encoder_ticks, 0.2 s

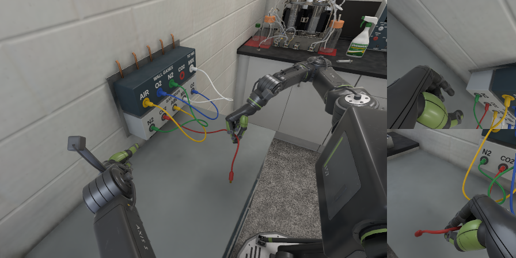R joints 76 80 -72 139 80 -52 63, 361 -164 173, -13 49 -86, 98 17 -5, 0, tips 13 42 124, 17 50 125, 7 45 62, -10 43 56, -22 42 51. L joints 108 42 -107 83 -57 35 -90, 622 82 284, 5 -96 -27, -77 -21 60, 17, tips 15 -24 124, 15 -69 125, 7 -43 74, -10 -40 66, -21 -39 59. Torso joints 417. Base. Camera 306 371 694, 28 -69 -66, -94 -35 -4
2914,2959,1232,3627,2962,1458,2769,0,13,42,124,17,50,125,7,45,62,-10,43,56,-22,42,51,3278,2528,836,2991,1394,2443,1019,17,15,-24,124,15,-69,125,7,-43,74,-10,-40,66,-21,-39,59,417,0,0,2048

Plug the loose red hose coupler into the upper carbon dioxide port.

2914,2959,1232,3627,2962,1458,2768,0,18,61,116,21,29,115,7,45,63,-11,44,56,-21,41,52,3278,2528,836,2991,1394,2443,1019,17,15,-24,124,15,-69,125,7,-43,74,-10,-41,65,-21,-39,59,417,0,0,2048
